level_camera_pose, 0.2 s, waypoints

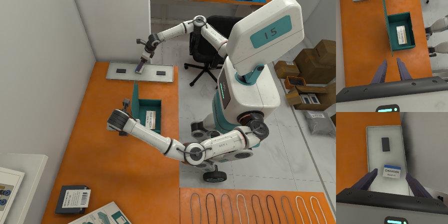R -149 970 1033, -39 91 11, 26 0 97, 105. L -144 815 413, 0 94 33, 100 0 0, 36. Base. Camera 1793, 5 84 54, 100 -5 0
R463742508461591511526500597105 L464704353500594533600500500036 B500500500

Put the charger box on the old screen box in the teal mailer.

R461749509461591511525500597102
